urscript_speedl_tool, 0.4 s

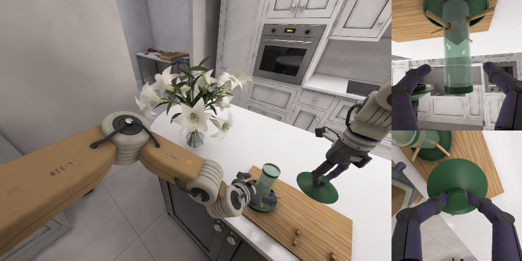R 381 383 257, 0 100 0, 96 0 27, 24, tips 0 -19 145, 0 22 146. L 224 467 289, 67 53 51, -60 0 80, 78, tips 0 48 147, 0 -47 147. Base. Camera 624, 0 61 79, 100 0 0

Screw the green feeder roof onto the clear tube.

speedl(in_tool([0.142, -0.117, -0.039, -0.01, 0.00, -0.95]), a=5) # right
rq_move(235) # right
set_thumb([0.000, 0.000, 0.000]) # right
set_index([0.000, 0.000, 0.000]) # right
speedl(in_tool([-0.001, 0.001, -0.001, 0.00, 0.00, 0.00]), a=5) # left
rq_move(98) # left
set_thumb([0.000, 0.000, 0.000]) # left
set_index([0.000, 0.000, 0.000]) # left
set_base([0.000, 0.000, 0.000])
